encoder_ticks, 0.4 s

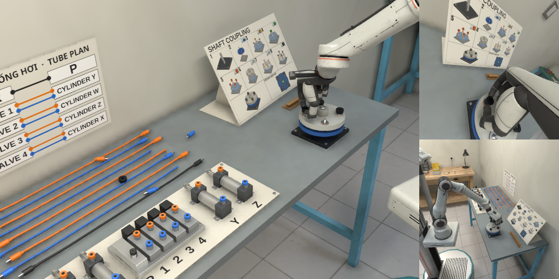R joints -21 11 122 -65 36 81, 596 125 80, 0 0 -100, 92 -40 0, 14, tips 25 41 155, 25 88 156, 9 64 98, -14 59 88, -31 58 79. Torso joints 516. Base. Camera -411 1036 880, 73 -39 -56, -50 -87 -4
1806,2179,3433,1312,2456,2965,14,25,41,155,25,88,156,9,64,98,-14,59,88,-31,58,79,516,0,0,2048

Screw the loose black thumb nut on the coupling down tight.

1805,2180,3432,1311,2457,2966,8,9,46,155,41,84,156,9,64,99,-14,59,89,-30,58,78,516,0,0,2048
